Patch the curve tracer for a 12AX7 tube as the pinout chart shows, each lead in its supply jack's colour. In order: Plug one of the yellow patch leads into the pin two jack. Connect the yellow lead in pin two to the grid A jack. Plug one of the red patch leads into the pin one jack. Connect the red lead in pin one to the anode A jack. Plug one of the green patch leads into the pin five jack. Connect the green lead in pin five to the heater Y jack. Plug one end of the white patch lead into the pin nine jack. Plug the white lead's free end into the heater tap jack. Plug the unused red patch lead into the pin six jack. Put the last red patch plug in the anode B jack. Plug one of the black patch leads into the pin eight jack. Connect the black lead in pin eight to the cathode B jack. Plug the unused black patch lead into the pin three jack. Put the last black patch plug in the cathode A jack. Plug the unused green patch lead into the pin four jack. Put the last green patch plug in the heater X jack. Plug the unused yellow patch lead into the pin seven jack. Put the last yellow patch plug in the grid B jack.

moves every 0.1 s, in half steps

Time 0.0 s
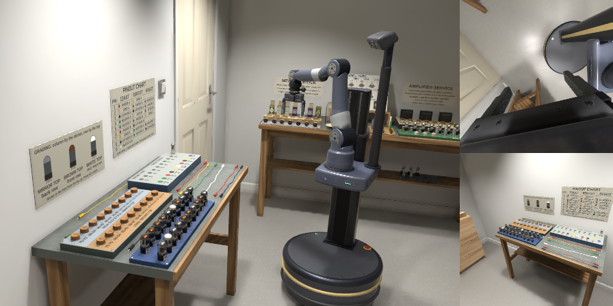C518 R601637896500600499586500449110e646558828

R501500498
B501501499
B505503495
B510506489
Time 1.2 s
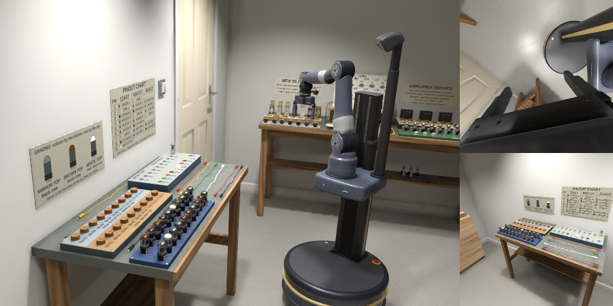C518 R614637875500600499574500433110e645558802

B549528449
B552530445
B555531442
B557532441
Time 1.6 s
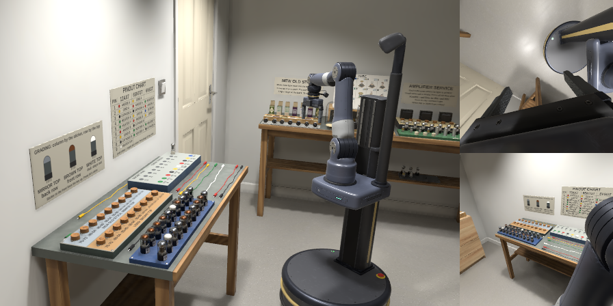C518 R623637856499600499561500421110e640558779

B559533439
B561534437
B563535435
B563535435
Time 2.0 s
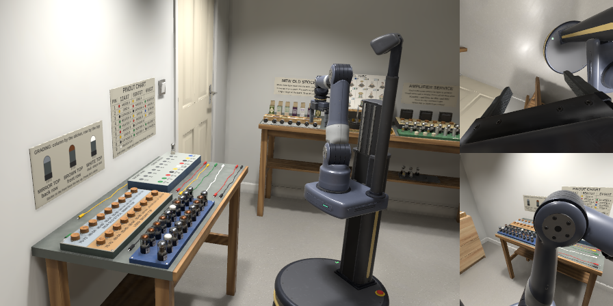C518 R627637832499600499545500411110e630558754

B564536433
B564536433
B563535434
B562535436
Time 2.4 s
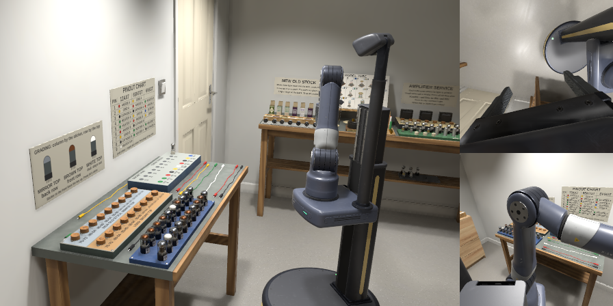C518 R627637807499600500526500403110e614558730

B560534437
B559533439
B558533440
B556532442
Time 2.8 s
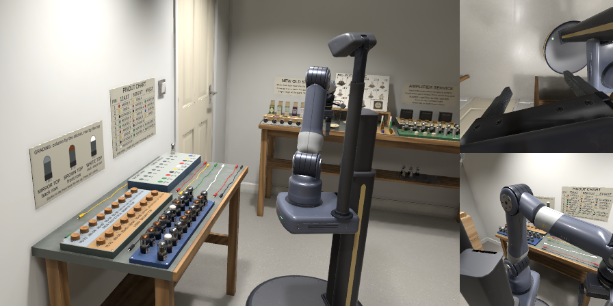C518 R623637785499600500508500400110e595558712

B553530445
B549528448
B546527451
B541524457
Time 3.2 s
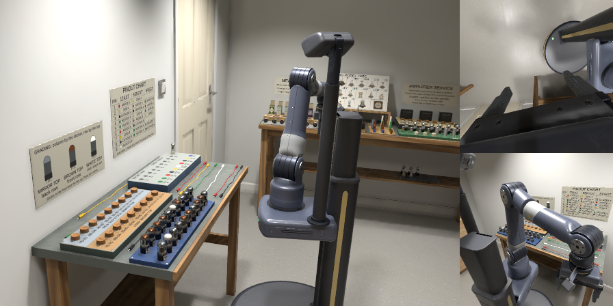C518 R616637767499600500492500400110e577558699

B538522460
B534520465
B530518468
B525515474
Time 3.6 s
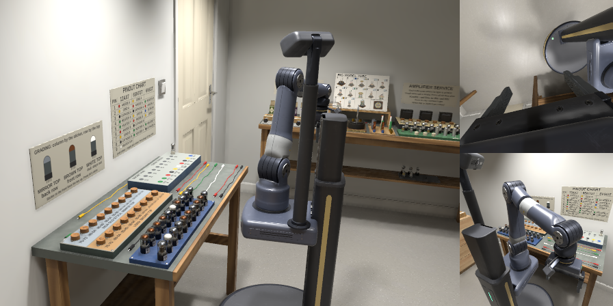C518 R610636756499600500481500402110e563558692

B519512479
B515509484
B510506489
B505504494
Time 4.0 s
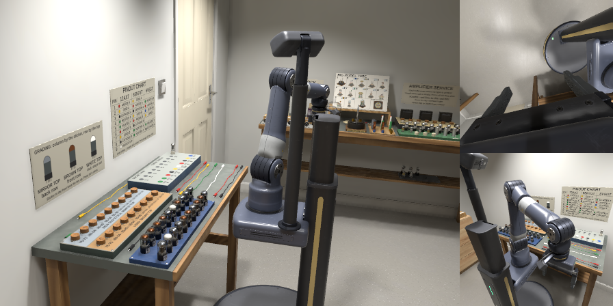C518 R607637752499600500477500403110e556558689

hold
hold
hold
hold
hold
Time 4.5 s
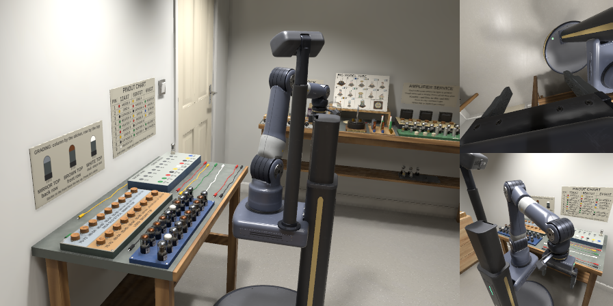C518 R607637751499600500477500403110e556558688

R479500493496506499500
R456498486493512496494
R436498482492518493500
R423498478490524493493
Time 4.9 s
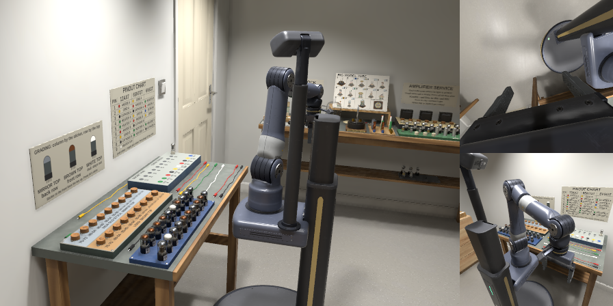C518 R599637749502600496469496405104e551557685

R412498474485528493500
R404498472483532493496
R402498471482532492500
R402498471483532493496
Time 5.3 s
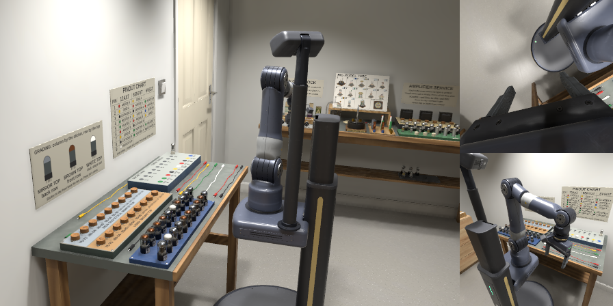C518 R579636743506598483448488416095e545556678

R404498472483532493500
R406498472483532493496
R405498474482534492500
R405498474482534492496
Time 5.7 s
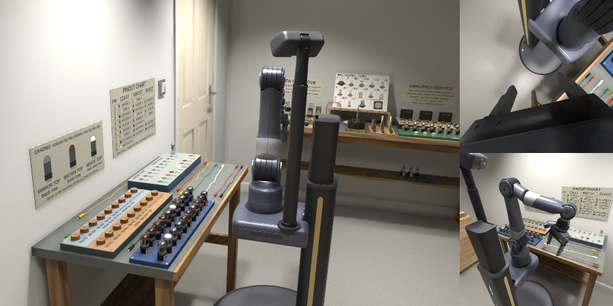C518 R559636737507595469428483433087e543556676

R406500472483534493500
R406500472483534493496
R407498475483532495500
R405498474481532494495
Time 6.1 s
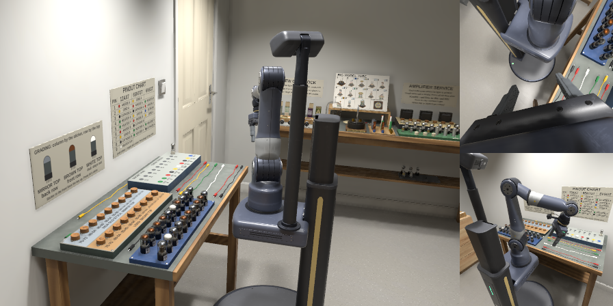C518 R538636731504590456412482455079e543556678

R405498474482534492500
R405498474483534493496
R403498474483534495500
R402500473483534495496
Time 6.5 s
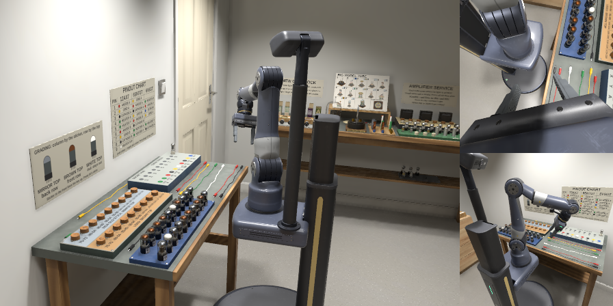C518 R518635725497583444403484481070e540556682

R399500475483534493500
R399498475483534493496
R403498476483532495500
R410498478485528495500
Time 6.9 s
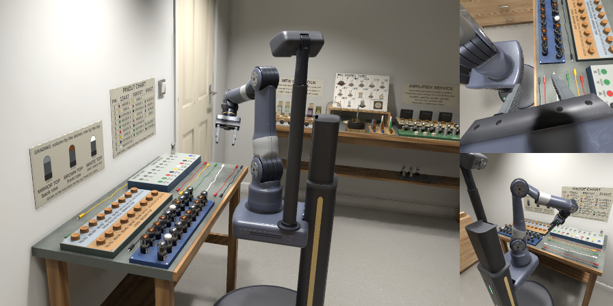C518 R496635719488576436401490506062e536557687

R426498483489524496500
R443498486490518499500
R468498494494510500500
R488500498497504501497
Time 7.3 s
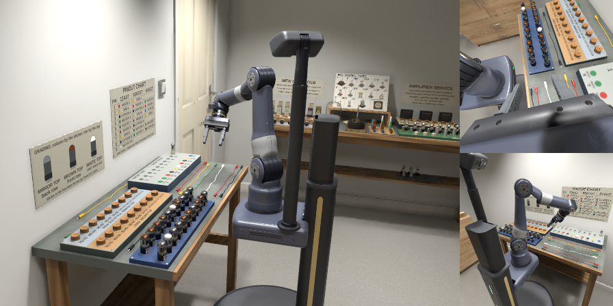C518 R484635716482572432402494519062e533558690

hold
hold
hold
hold
R500504500
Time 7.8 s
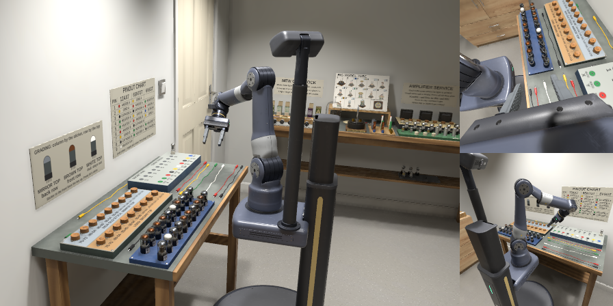C518 R484635716481571432402494520059e533558690

R500516500e501518498
R500534500e501536498
R500544500e501544498
R500548500e500544500
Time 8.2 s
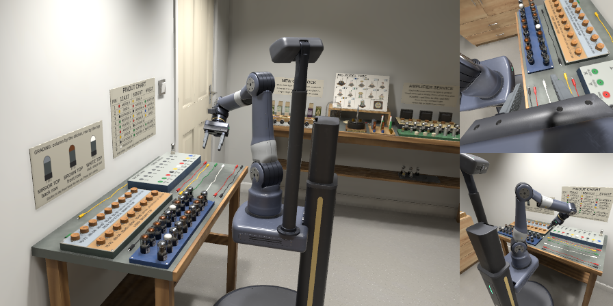C518 R484642716481571432402493520059e533564690

R502544501e501542498
R502532501e503538497
R500514500e502520494
hold
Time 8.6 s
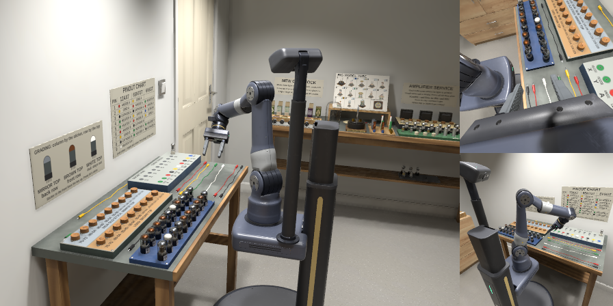C518 R484649716481571432402493520059e533572690

hold
hold
hold
R486514498500502500496
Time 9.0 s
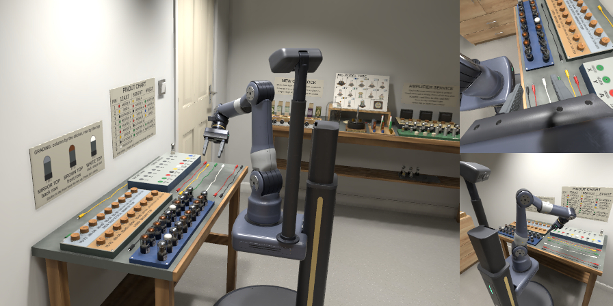C518 R484649716481571433402493520059e533572690

R471530493498506499490
R459544491497508497500
R449552490497508497490
R437562488496510499500
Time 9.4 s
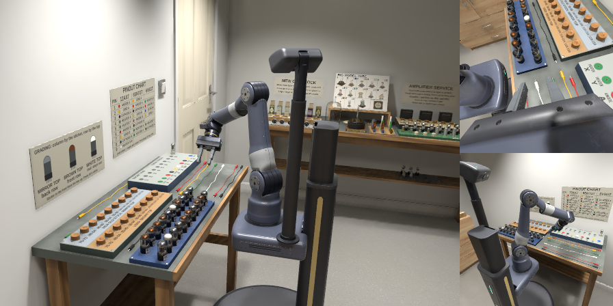C518 R473659714479570432403496526040e528573695

R431570487496512499491
R431572487494512498500
R431572487494512498500
R438566489496512499500
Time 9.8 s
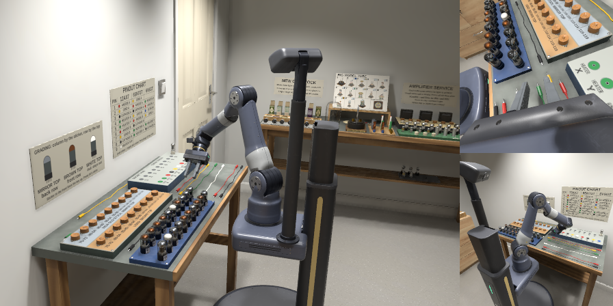C518 R458675711474567431406499534032e517579704

R451558491498508499500
R463546492499506502500
R472534495499504502500
R486518498
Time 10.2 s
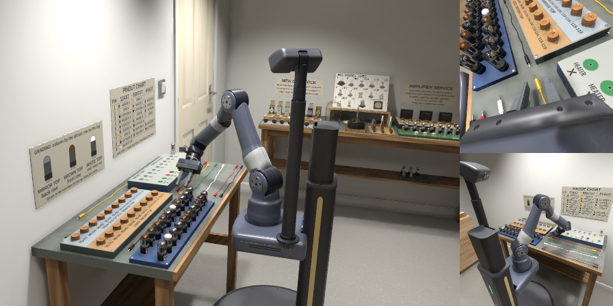C518 R450685710472567431407499537032e508584709

R496506499
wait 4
R502498501
hold
hold
hold
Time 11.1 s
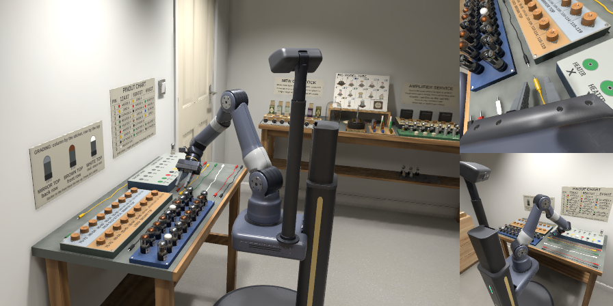C518 R450685710471567431407499538032e508585709

R500510492501500498491
R500520485501502498489
R500522485
R499520489
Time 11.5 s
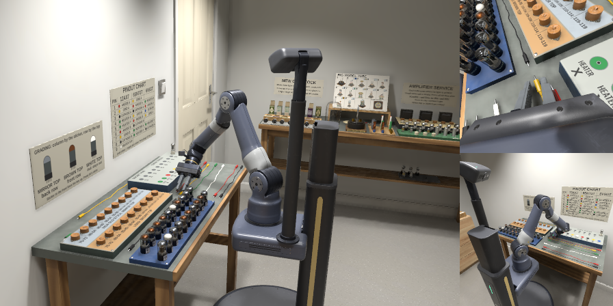C518 R450689707471567432408500539021e507585709

R499518496
R501516498
R502508501
hold
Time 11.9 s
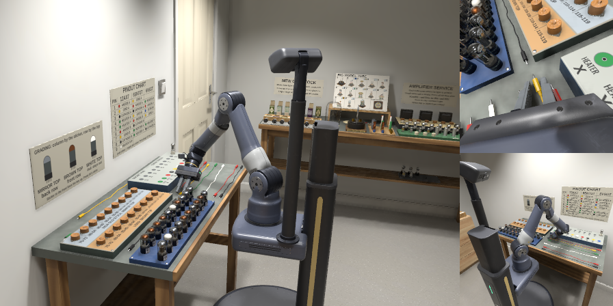C518 R450691707471567432408500538021e505587710

hold
R500500500500500500479
hold
hold
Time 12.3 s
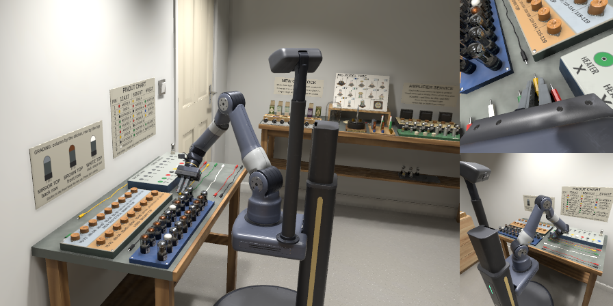C518 R450692707471567432408500538011e505587710

hold
hold
hold
R503486499506498500500
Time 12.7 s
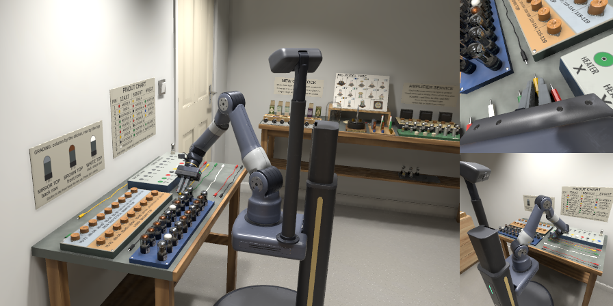C518 R450691707472567432408500538010e505587710

R503470499513496498500
R504458495522494496500
R506450489526494496500
R513440471530492497500
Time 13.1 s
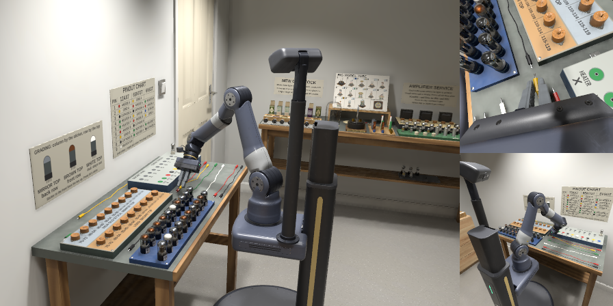C518 R451682705476579444406496534010e511580701

R518434455533490496500
R523432448535490494500
R520434450535492494500
R507444464535492496500
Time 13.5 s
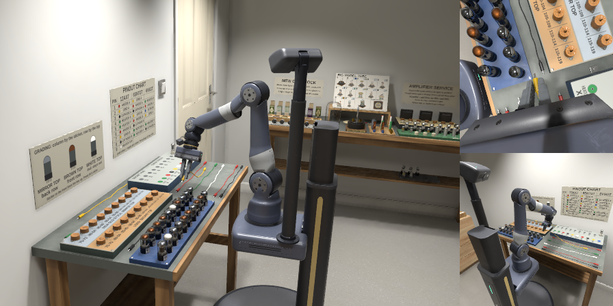C518 R455668694483592466404492526010e528571682

R490460486535490496500
R464478514535490494500
R445494535535490494500
R434504550535490494500
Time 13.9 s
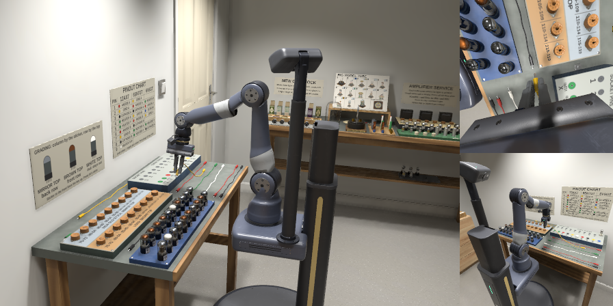C518 R446664698489599491402490515010e528571679

R430506556535492496500
R429506557535492496500
R430506556537490497500
R429506557537490495500
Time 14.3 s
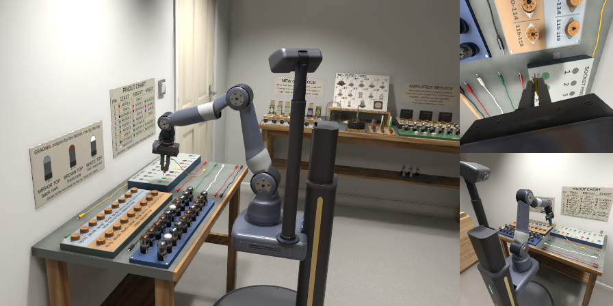C518 R431665711492598517401491506010e513575681

R431506558537490495500
R431506558537490497500
R429506557537490497500
R431506558537492495500
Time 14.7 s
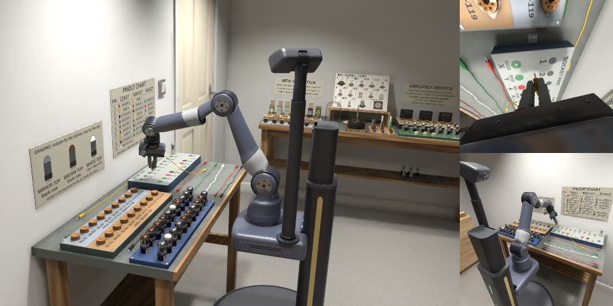C518 R415667724494590542400495497010e498582683

R436508555535492496500
R454516546530492497500
R472524537526492498500
R489524528520494498500
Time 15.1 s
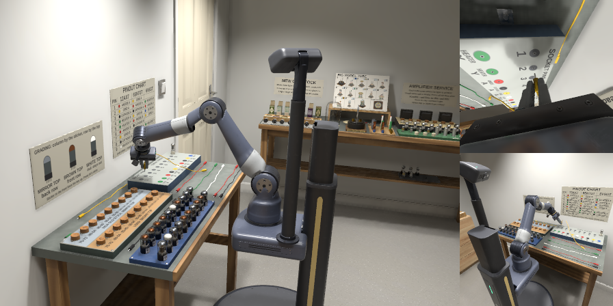C518 R406671733493579561400499491010e486590684

R498522518515496498500
R501512509509498499500
hold
R504498501
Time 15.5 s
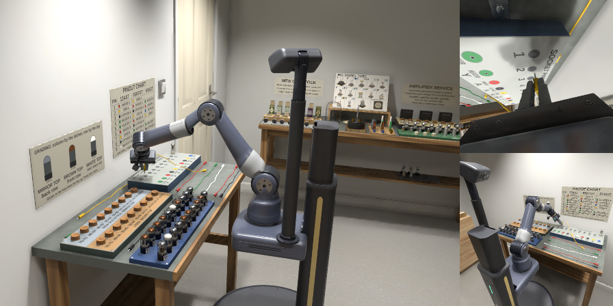C518 R405673735493576565401500490010e484592684

hold
hold
hold
R502502501
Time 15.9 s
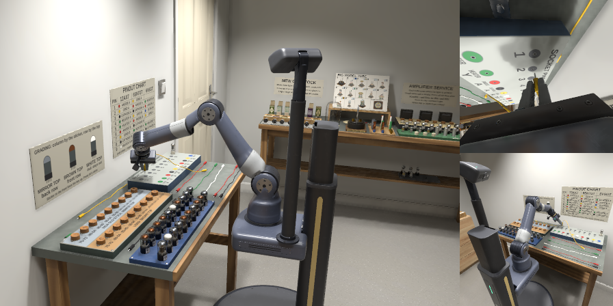C518 R406673735493576565401500490010e484592684

R504506501
R505508504503500499500
R505508504
R504510501
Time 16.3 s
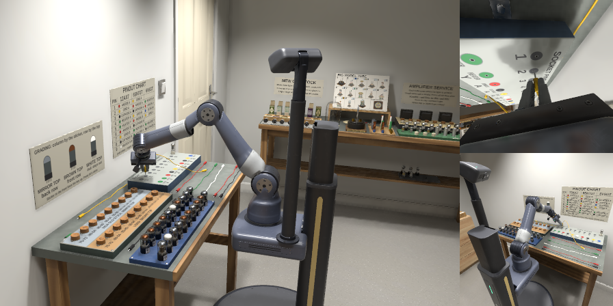C518 R406675735494575566401501490010e484592684

R504510501
R504510501
R502510501
R502510501
